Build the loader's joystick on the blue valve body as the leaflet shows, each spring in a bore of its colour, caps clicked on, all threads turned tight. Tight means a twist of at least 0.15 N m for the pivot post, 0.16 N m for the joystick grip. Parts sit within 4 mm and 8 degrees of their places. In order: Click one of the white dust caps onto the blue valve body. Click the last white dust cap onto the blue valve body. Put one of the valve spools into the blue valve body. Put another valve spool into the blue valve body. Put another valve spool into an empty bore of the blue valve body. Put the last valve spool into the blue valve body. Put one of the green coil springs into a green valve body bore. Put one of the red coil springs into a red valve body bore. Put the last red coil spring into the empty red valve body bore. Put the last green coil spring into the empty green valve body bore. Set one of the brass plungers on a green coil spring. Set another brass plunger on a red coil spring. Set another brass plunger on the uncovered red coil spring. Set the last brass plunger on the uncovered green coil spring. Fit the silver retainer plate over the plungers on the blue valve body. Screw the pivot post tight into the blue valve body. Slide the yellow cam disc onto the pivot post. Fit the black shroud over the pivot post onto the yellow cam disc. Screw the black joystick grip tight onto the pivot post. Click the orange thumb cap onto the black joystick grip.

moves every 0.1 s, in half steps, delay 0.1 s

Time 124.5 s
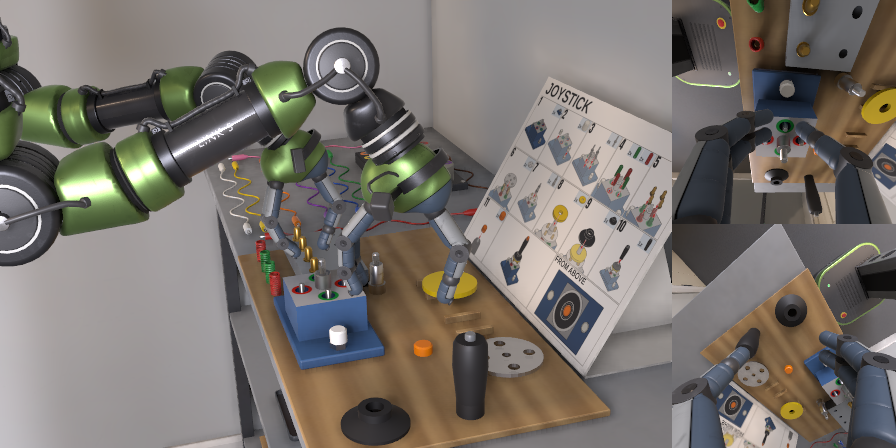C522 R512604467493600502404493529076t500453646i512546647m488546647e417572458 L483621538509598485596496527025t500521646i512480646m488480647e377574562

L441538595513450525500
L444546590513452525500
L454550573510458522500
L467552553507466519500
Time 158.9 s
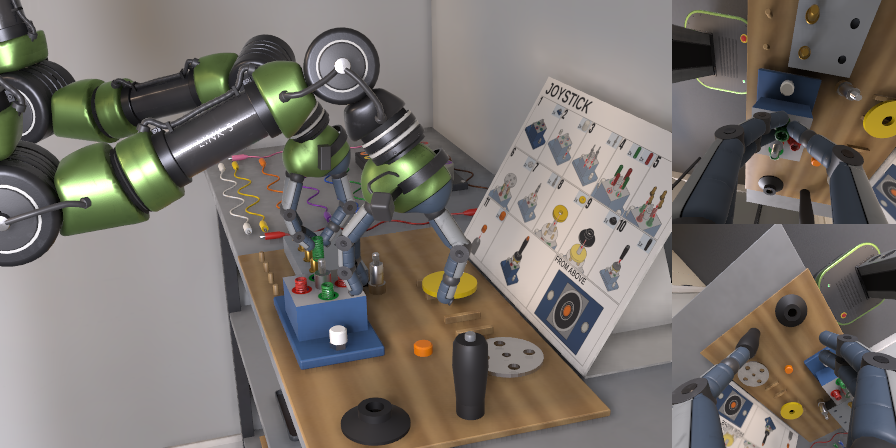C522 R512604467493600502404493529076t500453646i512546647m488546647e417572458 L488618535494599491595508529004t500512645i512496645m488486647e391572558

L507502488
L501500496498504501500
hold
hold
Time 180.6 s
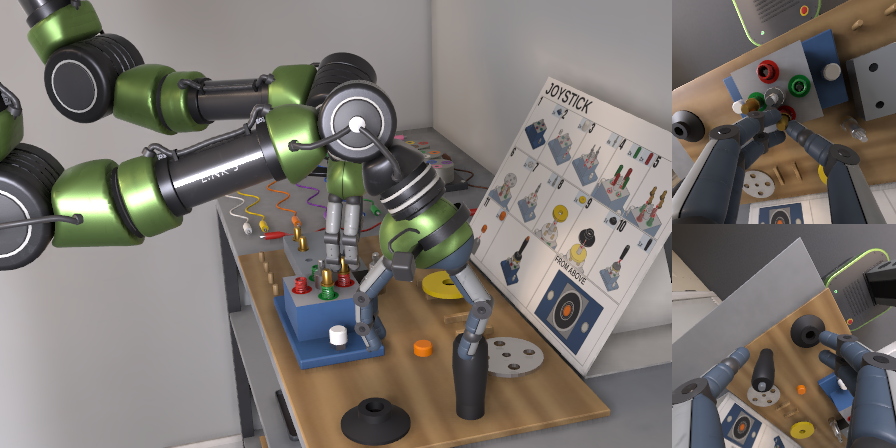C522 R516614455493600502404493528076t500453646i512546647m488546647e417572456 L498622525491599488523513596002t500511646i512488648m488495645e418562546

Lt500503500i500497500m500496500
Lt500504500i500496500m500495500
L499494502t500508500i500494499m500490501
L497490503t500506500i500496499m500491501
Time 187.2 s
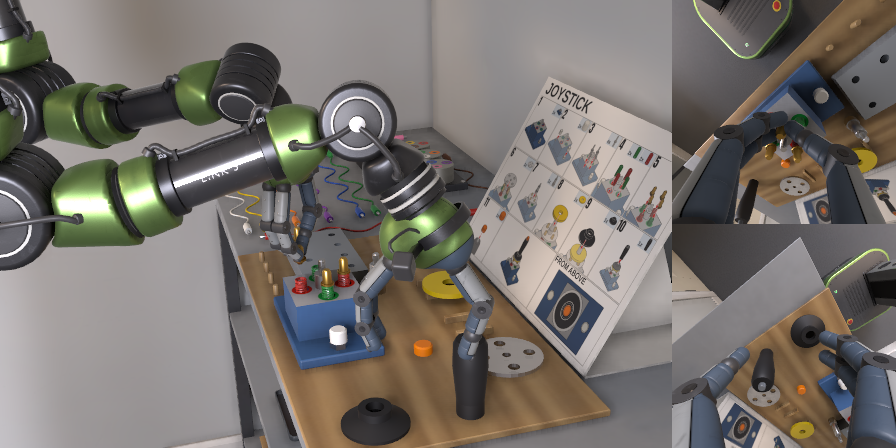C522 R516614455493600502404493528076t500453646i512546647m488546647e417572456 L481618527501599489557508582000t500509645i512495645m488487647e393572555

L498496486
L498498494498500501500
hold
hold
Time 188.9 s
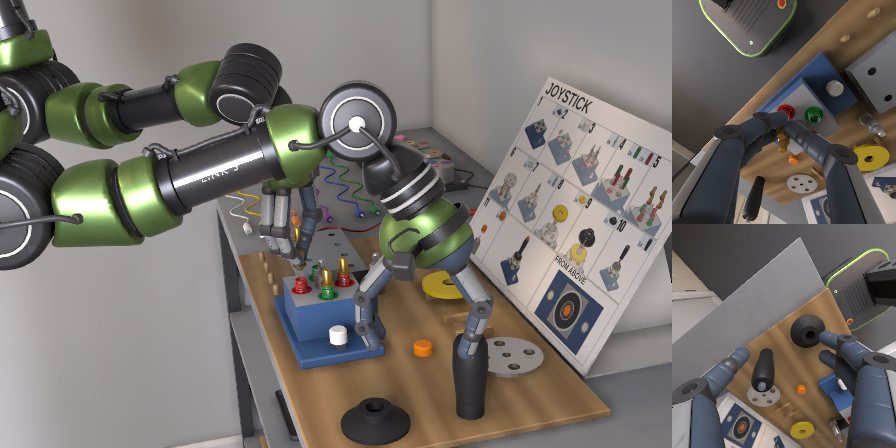C522 R516614455493600502404493528076t500453646i512546647m488546647e417572456 L481618522500599488557510582001t500509646i512495645m488487647e394571553

L497510503
L498510501
L498510501
L498510501
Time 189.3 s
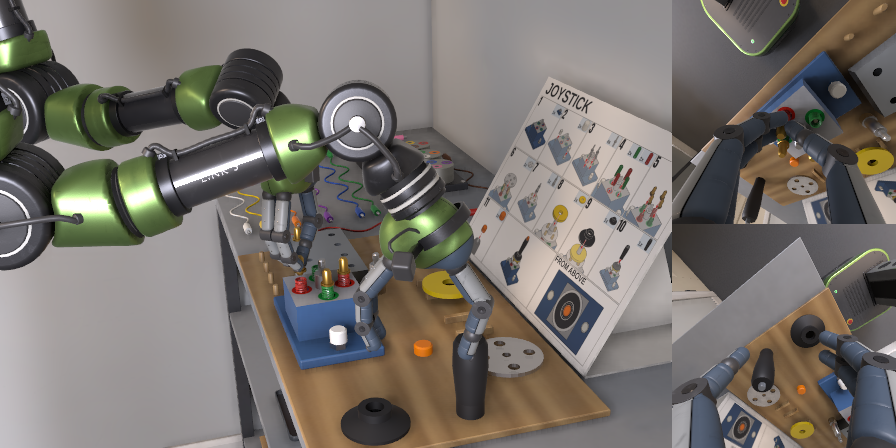C522 R516614455493600502404493528076t500453646i512546647m488546647e417572456 L481620523501599486557511582001t500509646i512495645m488487647e394572554

L498510501
L498508501
L498506501
hold
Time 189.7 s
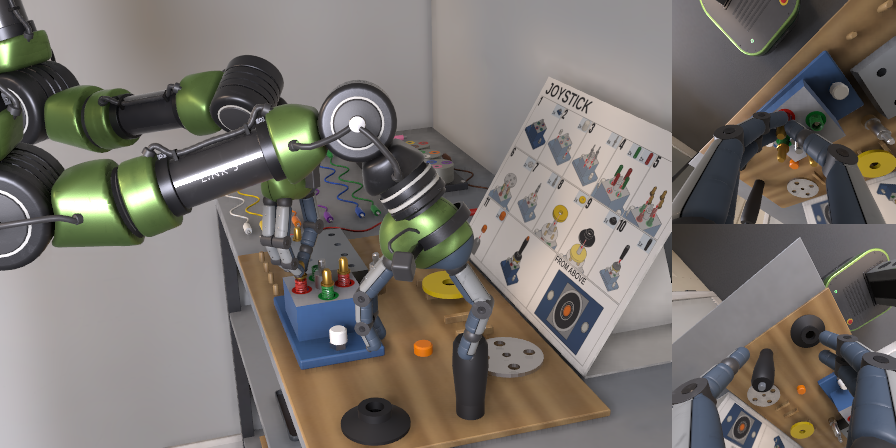C522 R516614455493600502404493528076t500453646i512546647m488546647e417572456 L481621522501599486557511582001t500509646i512495645m488487647e393572554

hold
hold
Lt500496499m500506498
Lt500499499m500502499
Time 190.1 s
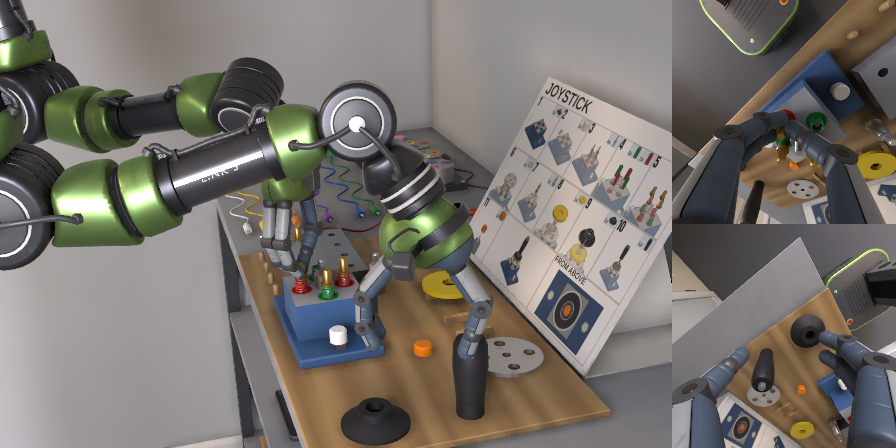C522 R516614455493600502404493528076t500453646i512546647m488546647e417572456 L481622522501599486557511582001t500509646i512495645m488487647e393572554

Lt500501500i500499500m500499500
Lt500502500i500498500m500498500
Lt500503500i500496500m500497500
Lt500504500i500495500m500496500
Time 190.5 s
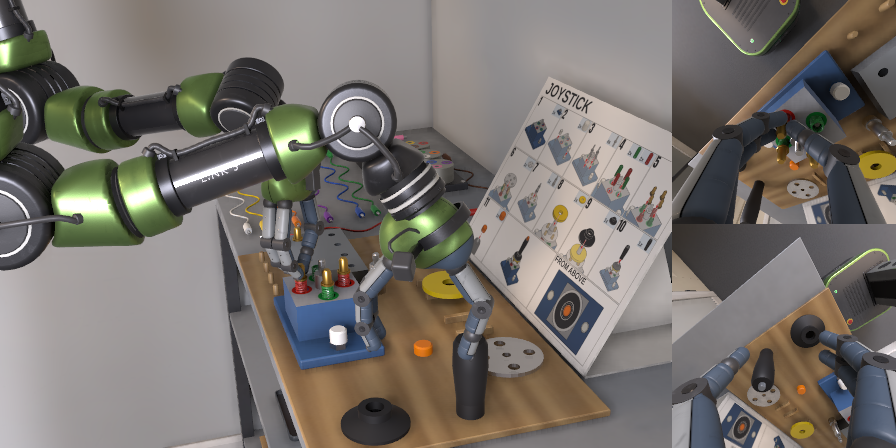C522 R516614455493600502404493528076t500453646i512546647m488546647e417572456 L481622522501599486557511582004t500511646i512494645m488485647e393572554

L497496503t500509500i500490501m500493500
L497492503t500507500i500491502m500497500
L496486501i500493501
L498482501i500496501m500501500
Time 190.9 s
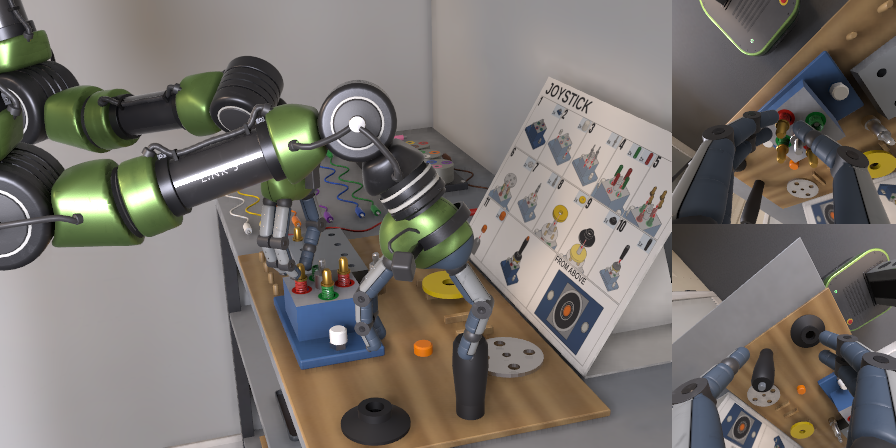C522 R516614455493600502404493528076t500453646i512546647m488546647e417572456 L481621523501599486557511582020t500519646i512485646m488480647e393572554

L498476501t500500499
L499472504
L498470521500502500500i500499500
L496472545500506500500
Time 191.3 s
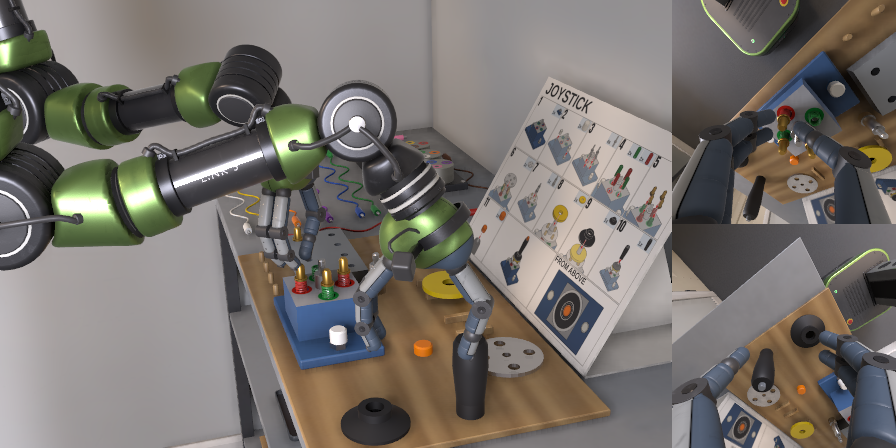C522 R516614455493600502404493528076t500453646i512546647m488546647e417572456 L481618523501599486557511582021t500519645i512482647m488481647e394572554

L492482577502510499500
L490494605502512499500
L489504625502512499500
L488512636502514499500
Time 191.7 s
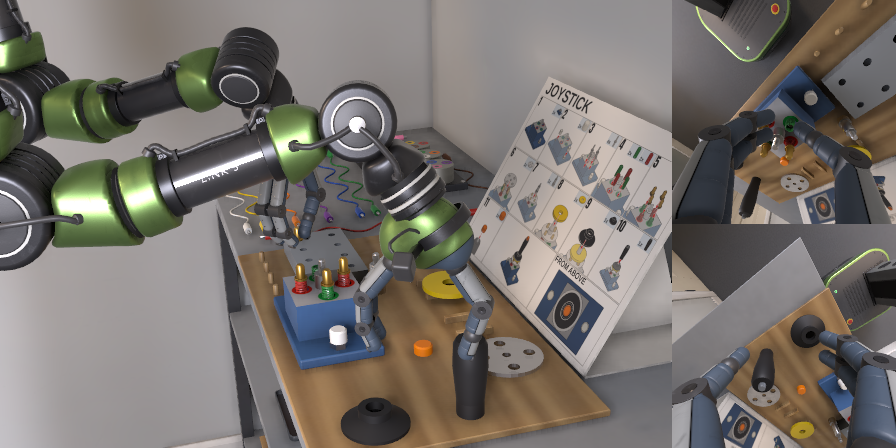C522 R516614455493600502404493528076t500453646i512546647m488546647e417572456 L480615536500599487561511578021t500519645i512482647m488481647e390573557

L489518638502514499500
L489522638502514499500
L488528636502512499500
L490530636504512499500
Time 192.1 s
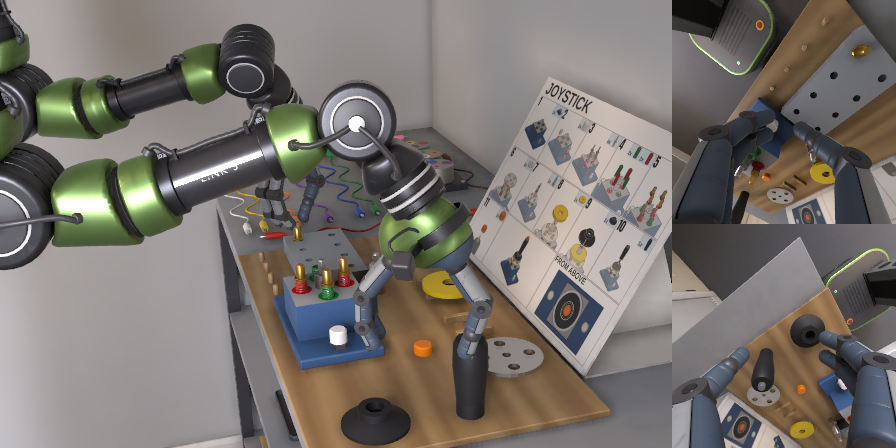C522 R516614455493600502404493528076t500453646i512546647m488546647e417572456 L479618559499599487567510573021t500519645i512482647m488481647e383573562

L488536630504512499500
L490538621504512499500
L490542600502512499500
L494544574501510498500
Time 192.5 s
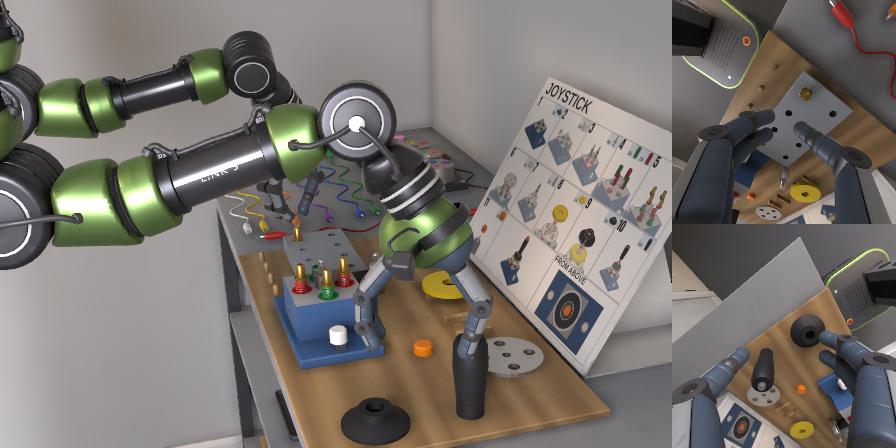C522 R516614455493600502404493528076t500453646i512546647m488546647e417572456 L478624580498599488572510568021t500519645i512482647m488481647e380574563

L496542545
L497540519
L498534507
L498528501
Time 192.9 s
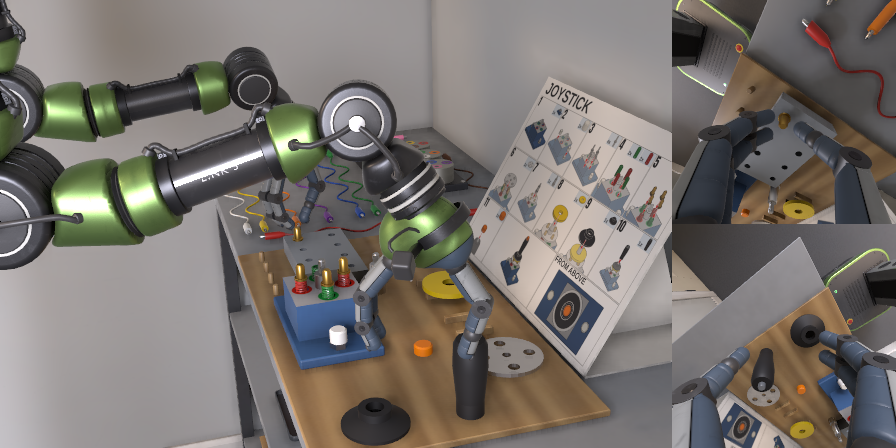C522 R516614455493600502404493528076t500453646i512546647m488546647e417572456 L477631587498599488575509566021t500519645i512482647m488481647e380574564

L498520499
L498512499
hold
L498502501
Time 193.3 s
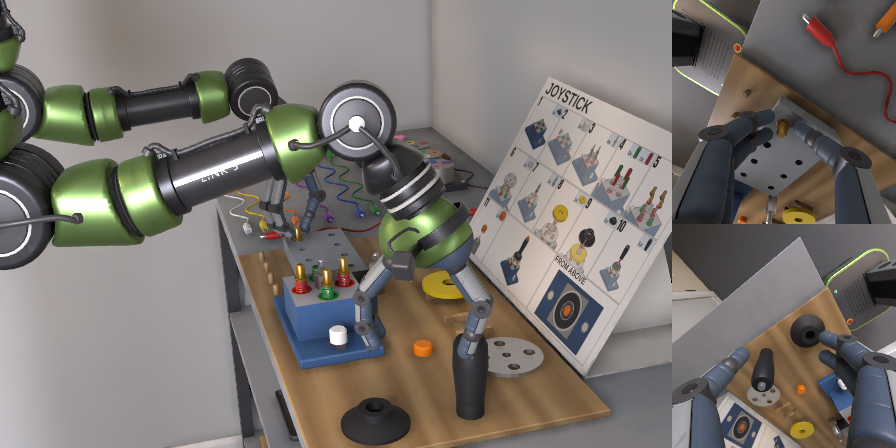C522 R516614455493600502404493528076t500453646i512546647m488546647e417572456 L477635587498599489575509566021t500519645i512482647m488481647e380574564

hold
L498500501
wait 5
Lt500496500i500505500m500506499
hold
Lt500496500i500505500m500506500
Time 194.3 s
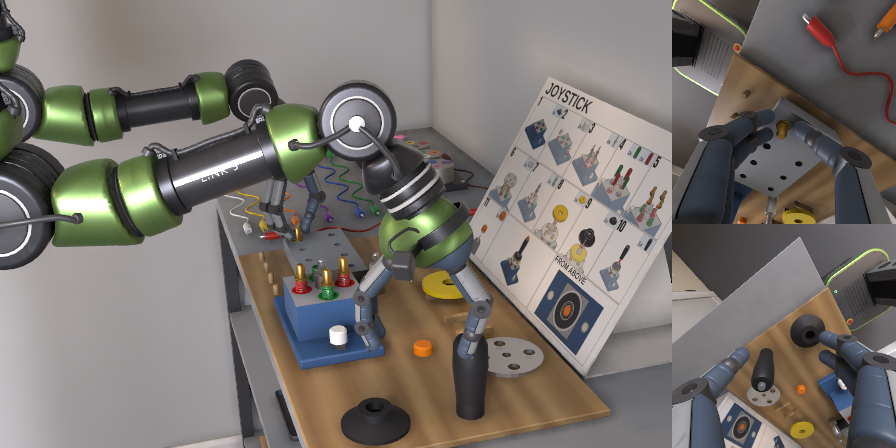C522 R516614455493600502404493528076t500453646i512546647m488546647e417572456 L477635587498599489575509566019t500519645i512483647m488482647e380574564

Lt500496500i500505500m500505500
Lt500496500i500505500m500505500
Lt500496500i500505500m500505500
Lt500498500i500505500m500501500
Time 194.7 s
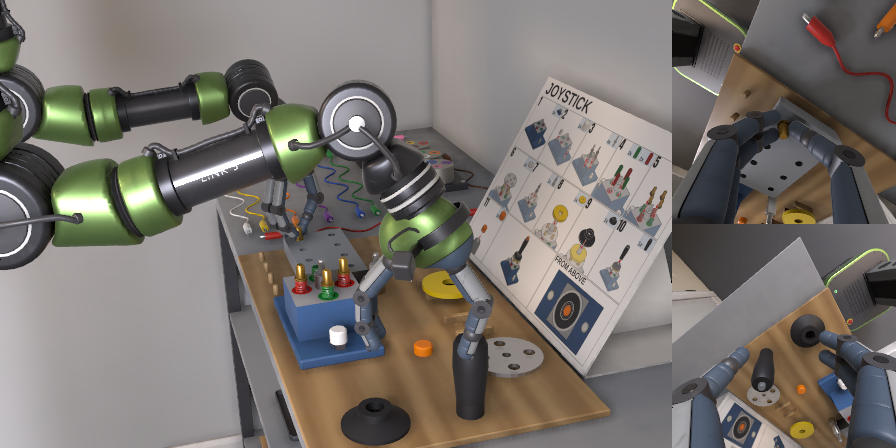C522 R516614455493600502404493528076t500453646i512546647m488546647e417572456 L477635587498599489575509566008t500513645i512489647m488488647e380574564

Lt500501500i500505500m500500499
Lt500498499i500501499m500504498
Lt500494498i500502498m500507498
hold
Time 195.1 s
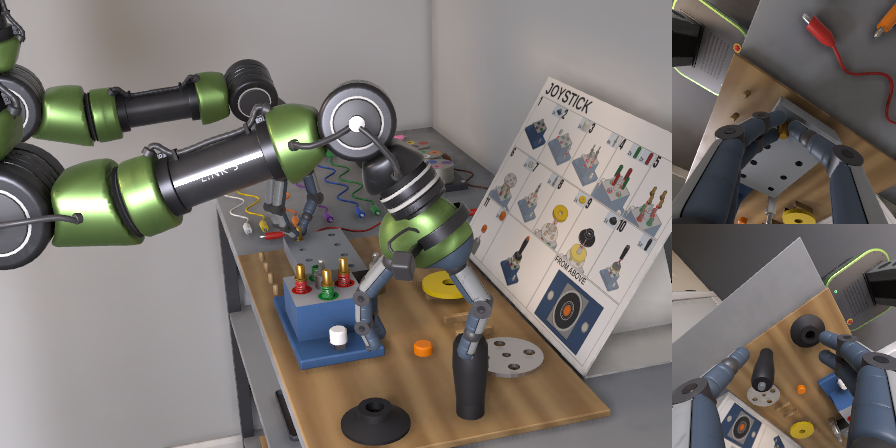C522 R516614455493600502404493528076t500453646i512546647m488546647e417572456 L477635587498599489575509566005t500513645i512494647m488489647e380574564

hold
L498492499
L498482499m500507497
L499470490500502500500
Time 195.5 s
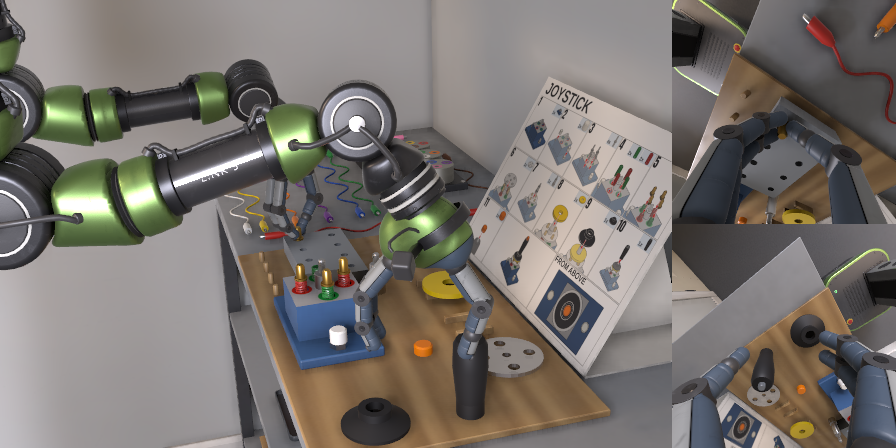C522 R516614455493600502404493528076t500453646i512546647m488546647e417572456 L477635587498599489575509566002t500511645i512495645m488489647e380574564

L503460472500504500500
L507454444500506500500
L514454415501506502500
L518458391501506502500
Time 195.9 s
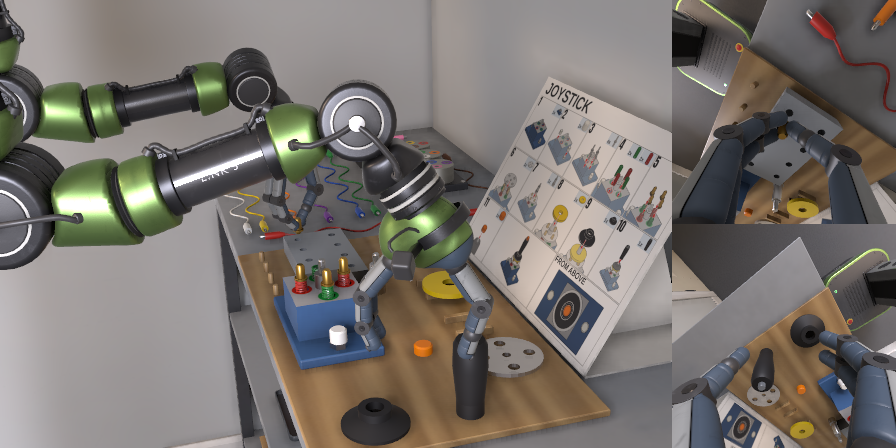C522 R516614455493600502404493528076t500453646i512546647m488546647e417572456 L478629584498599489576508565002t500511645i512495645m488489647e380574563

L520462378500506500500
L520468372500508500500
L522470369500508500500
L522472369498508501500
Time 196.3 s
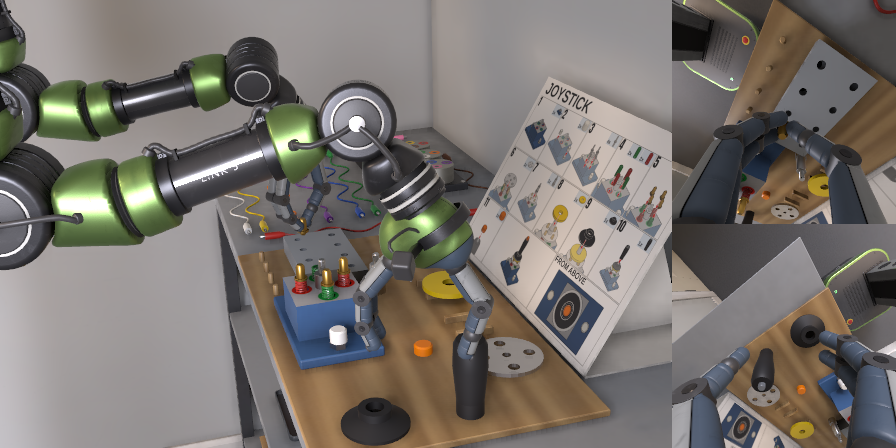C522 R516614455493600502404493528076t500453646i512546647m488546647e417572456 L481623565497599490578508562002t500511645i512495645m488489647e382574562

L520474370498506499500
L519478381498506499500
L515482398498506501500
L512486422498506501500
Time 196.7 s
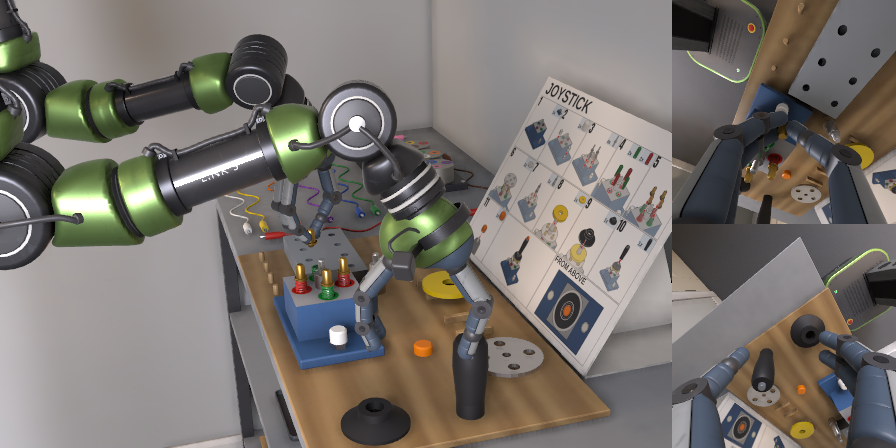C522 R516614455493600502404493528076t500453646i512546647m488546647e417572456 L485619543497599490581508559002t500511645i512495645m488489647e389573559

L508490448
L502494470
L500496484500502500500
hold
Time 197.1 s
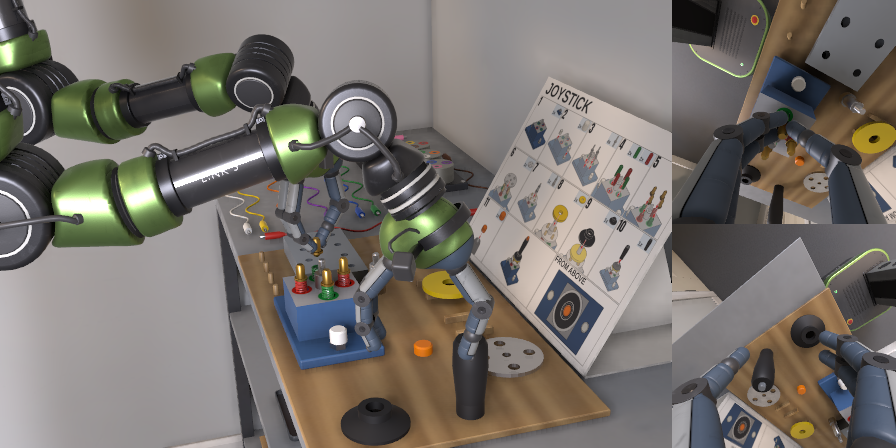C522 R516614455493600502404493528076t500453646i512546647m488546647e417572456 L487617532497599490582509556002t500511645i512495645m488489647e393572557

hold
hold
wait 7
L498500501499500498500
L496506501
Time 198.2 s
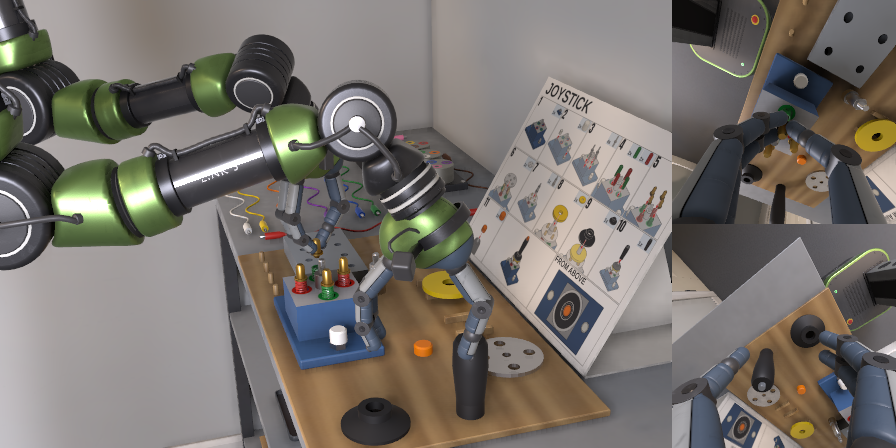C522 R516614455493600502404493528076t500453646i512546647m488546647e417572456 L487617531496599490582509556002t500511645i512495645m488489647e394572556

L496510501499500496500
L496512501
L496510501
L498510501
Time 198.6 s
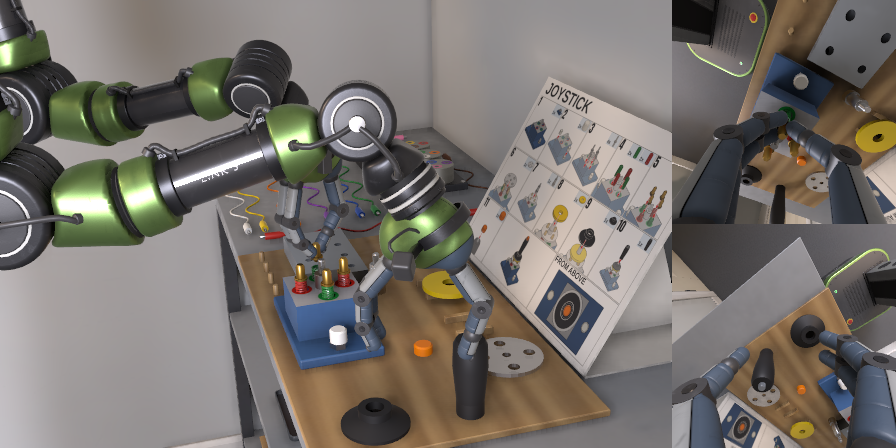C522 R516614455493600502404493528076t500453646i512546647m488546647e417572456 L487619531498599489583508556002t500511645i512495645m488489647e392572557

L498510501
L498510501
L498508501
L498508501
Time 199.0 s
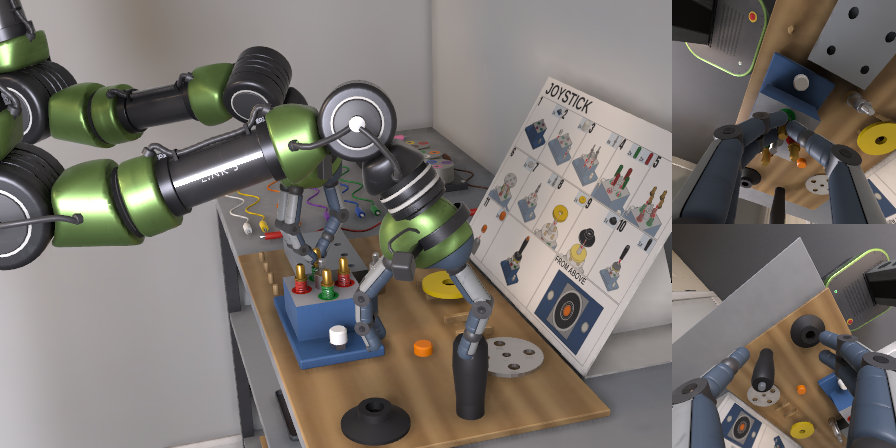C522 R516614455493600502404493528076t500453646i512546647m488546647e417572456 L487621531498599489583508556002t500511645i512495645m488489647e392572557

L498506501
hold
hold
hold
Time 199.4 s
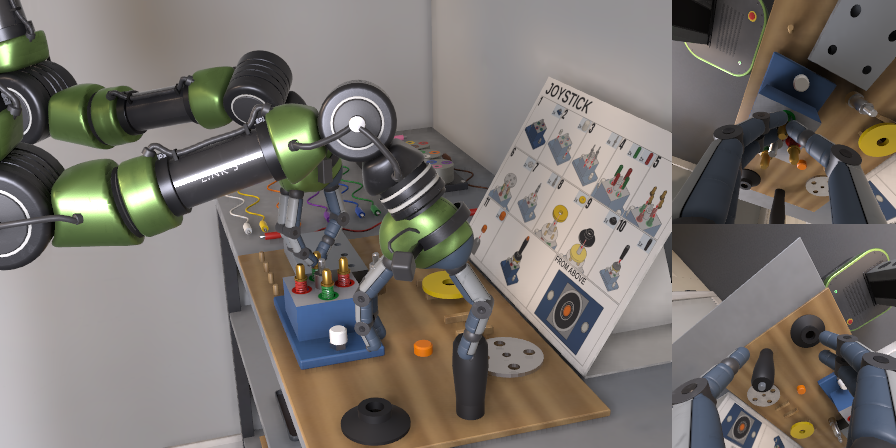C522 R516614455493600502404493528076t500453646i512546647m488546647e417572456 L487622531498599489583508556002t500511645i512495645m488489647e392572557

R508494514 Lt500497499
R519490532499500498500 Lt500499499m500503499
R537498558 Lt500501500m500499500
R551512579499498496500 Lt500502500i500498500m500498500
R562530595 Lt500503500i500496500m500497500
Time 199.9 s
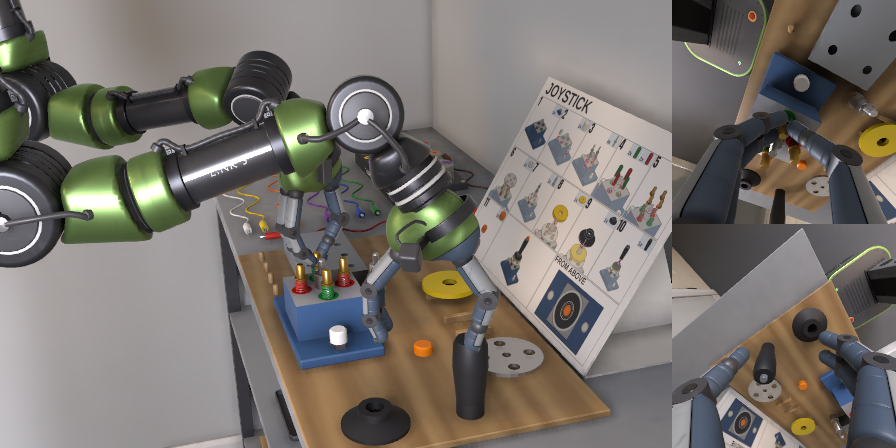C522 R519613459494600502404494528076t500453646i512546647m488546647e420572457 L487622531498599489583508556003t500512645i512495645m488488647e392572557

R571542605499498496500 L498498501t500504500i500495500m500496500
R572550609501498496500 L498494501t500510500i500487501m500491499
R572556609501498496500 L496492501t500517500i500479501m500484499
R569560605501498496500 L496486501t500523500i500473501m500478499
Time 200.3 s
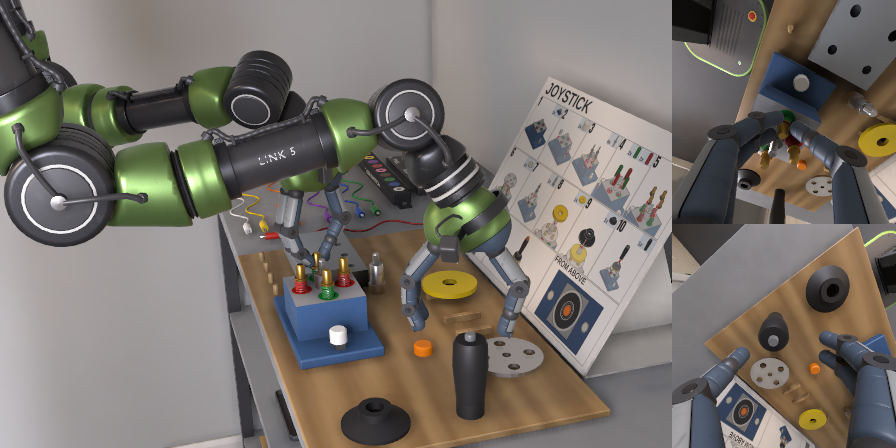C522 R530620475495600501404495527076t500453646i512546647m488546647e431569462 L487622531498599489583508556014t500517645i512489645m488483647e392572557

R563562601 L496484501t500518500i500478501m500481500
R553558585499498496500 L498478501
R542552567 L499472502
R526542542501498496500 L498468515502498501500
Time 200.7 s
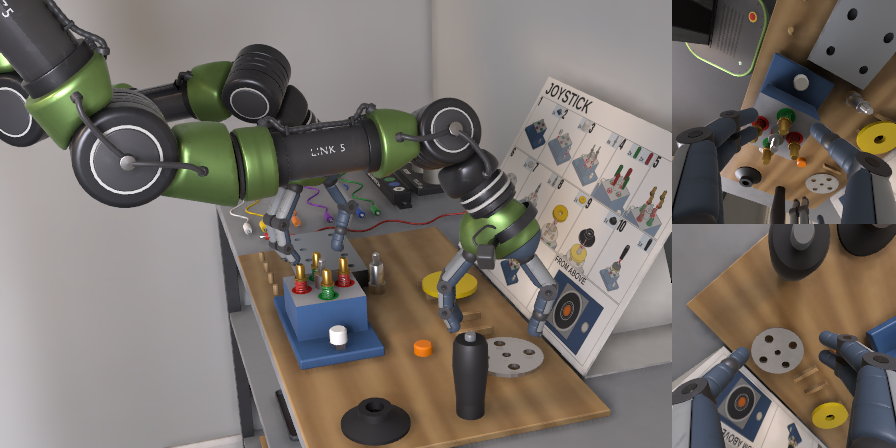C522 R542630492497600501403497526076t500453646i512546647m488546647e445562469 L486619532498599489583508556060t500539645i512462647m488462647e392572557

R515530525 L497466534502496501500
R505518511 L495470564504492501500
L494478589502492501500
R499502502 L493486610505490503500
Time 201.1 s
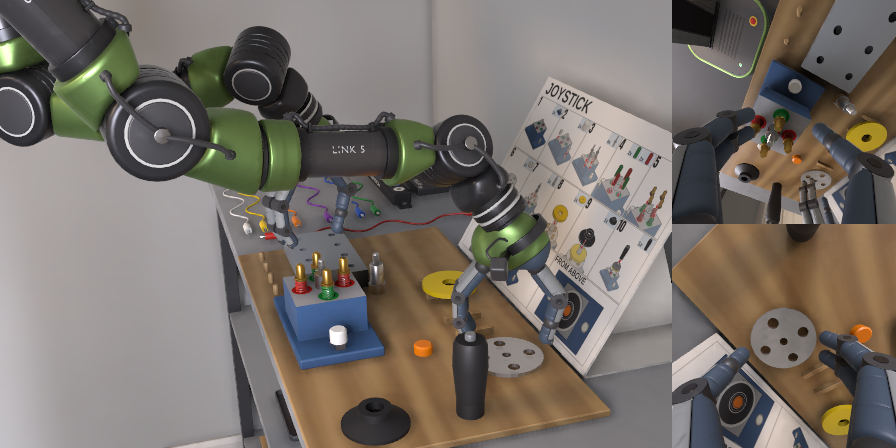C522 R546636498498600501403498525076t500453646i512546647m488546647e450558473 L486614536498600490581507558063t500541645i512461647m488460647e392572558

L494492620505490503500
L495496624505490503500
L495498624505492503500
L494502622505492503500
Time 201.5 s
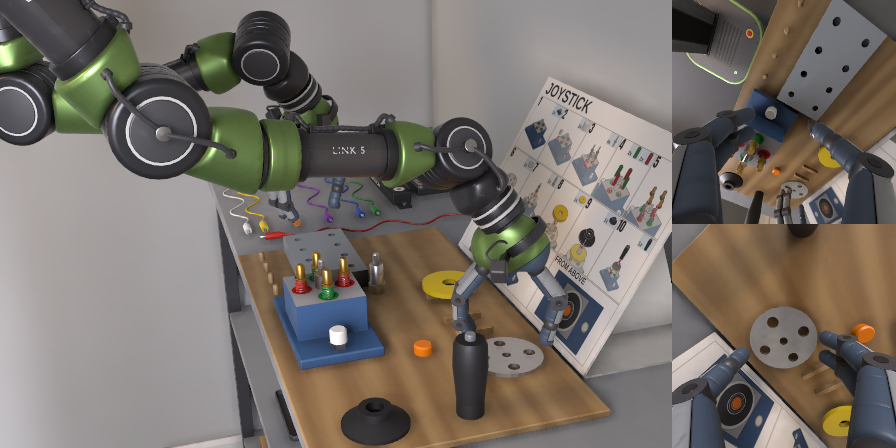C522 R546637498498600501403498525076t500453646i512546647m488546647e451558473 L486613555497600492578507562063t500541645i512461647m488460647e390573561

L493504616505492503500
L493504602504492501500
L494504585504492501500
L496502561
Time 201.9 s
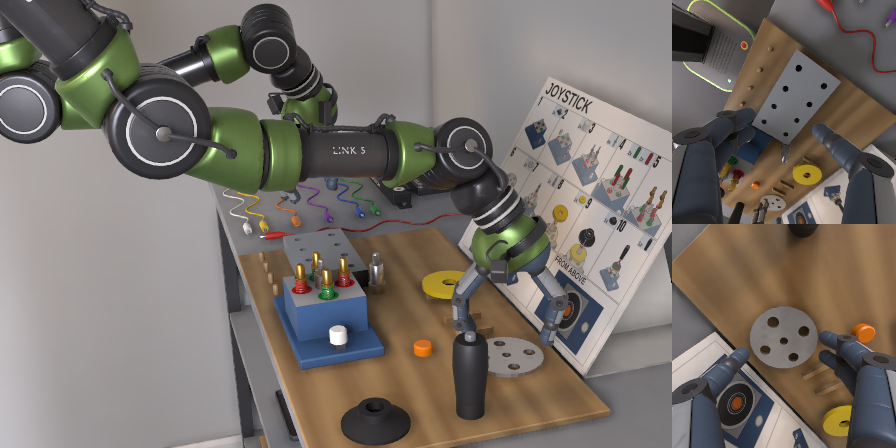C522 R546637498498600501403498525076t500453646i512546647m488546647e451558473 L485613575495600494575507566063t500541645i512461647m488460647e389573563

L497502540502494501500
L498500521
hold
L499498502
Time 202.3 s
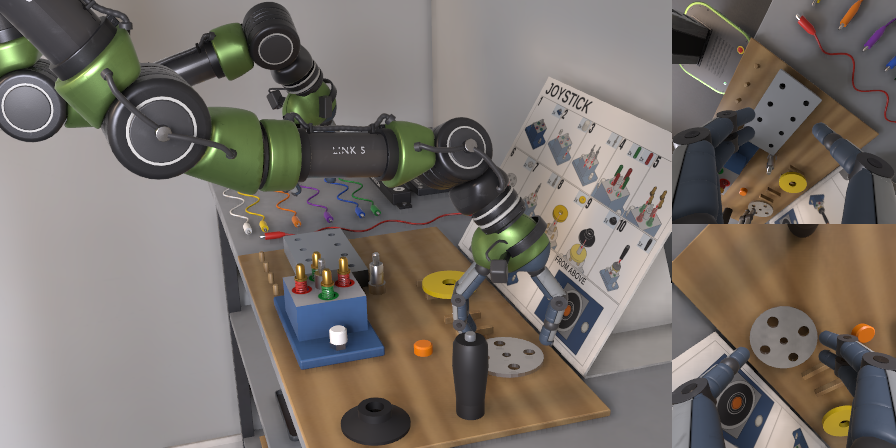C522 R546637498498600501403498525076t500453646i512546647m488546647e451558473 L485614583495600495573507568063t500541645i512461647m488460647e390573564

hold
hold
R498514501
R498528501
R498532501
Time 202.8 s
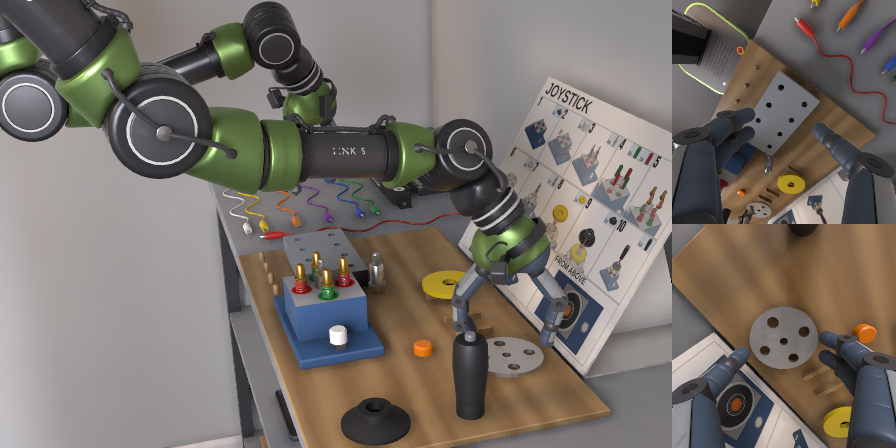C522 R546638498498600501403498525076t500453646i512546647m488546647e451558473 L485614584495600495572507569063t500541645i512461647m488460647e390573564

R498524501
hold
R498504499
R498500499
